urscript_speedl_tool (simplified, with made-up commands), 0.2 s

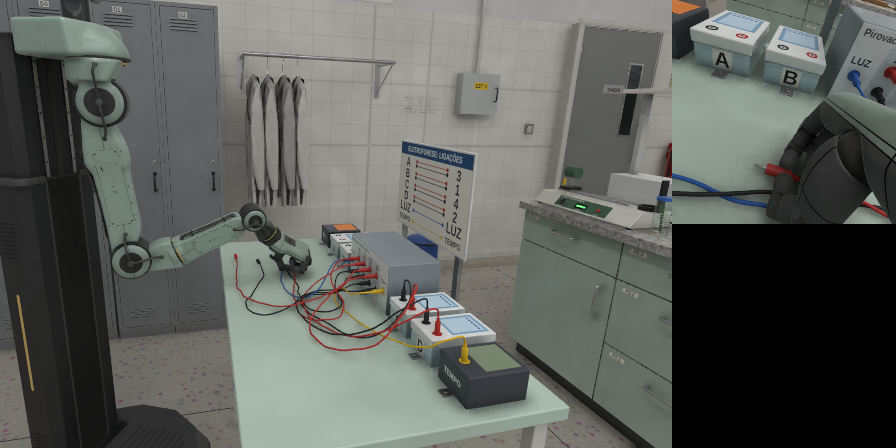R -121 528 1393, -4 93 36, 100 0 10, 0, tips 22 42 128, 25 66 131, 8 52 81, -13 49 72. Base. Camera 528, 1 25 97, 100 -3 0

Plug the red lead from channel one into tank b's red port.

speedl(in_tool([0.036, 0.009, -0.092, -0.03, -0.04, -0.05]), a=5)
rq_move(254)
set_thumb([0.009, 0.046, -0.025])
set_index([0.010, -0.041, -0.026])
set_middle([0.000, 0.006, -0.014])
set_ring([0.000, 0.000, 0.000])
set_base([0.000, 0.000, 0.00])
